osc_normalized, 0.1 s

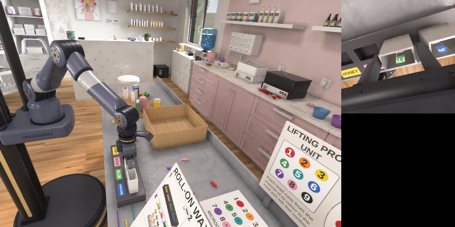R 423 -455 96, 0 0 -100, -2 -100 0, 68. Base. Camera 348 -1033 645, 35 81 -47, 93 -36 7

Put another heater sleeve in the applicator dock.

[0.000, -0.001, 0.049, 0.000, 0.000, 0.000, -0.24, 0.000, 0.000, 0.000]
